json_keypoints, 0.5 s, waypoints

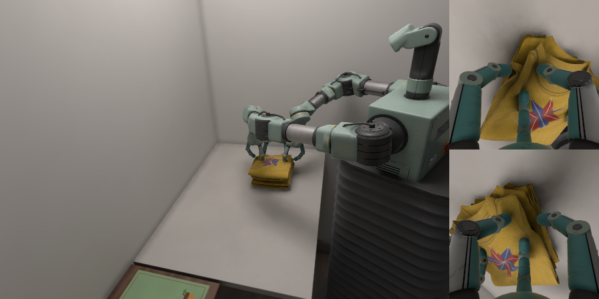R 526 -25 90, 23 0 -97, -89 40 -21, 43, tips 0 -30 146, 26 15 146, -25 15 146. L 646 54 91, 3 -17 -98, 1 -99 17, 45, tips 0 29 147, 25 -15 146, -28 -17 146. Base. Camera -292 1004 871, 69 -54 -48, -66 -75 -10
{"right": {"points": [498.5, -25.2, 207.0, 554.5, -37.7, 97.0, 498.1, -12.7, 83.6], "thumb": [0.0, -29.7, 146.4], "index": [25.8, 14.8, 146.0], "middle": [-25.3, 14.7, 146.5]}, "left": {"points": [642.1, 74.1, 209.0, 646.4, 21.6, 96.3, 646.0, 85.9, 85.2], "thumb": [0.0, 29.5, 146.7], "index": [25.2, -14.9, 146.4], "middle": [-28.5, -17.0, 146.0]}, "base": [0.0, 0.0, 0.000]}

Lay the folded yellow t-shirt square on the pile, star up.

{"right": {"points": [497.8, -26.0, 209.1, 553.2, -38.4, 99.0, 497.9, -13.8, 85.8], "thumb": [0.0, -28.8, 146.4], "index": [24.8, 14.8, 147.0], "middle": [-25.1, 14.9, 146.7]}, "left": {"points": [643.1, 74.6, 211.2, 647.4, 37.3, 96.0, 647.2, 71.0, 90.1], "thumb": [0.0, 17.9, 143.5], "index": [12.1, -7.6, 141.8], "middle": [-13.1, -7.9, 142.3]}, "base": [0.0, -0.1, 0.000]}
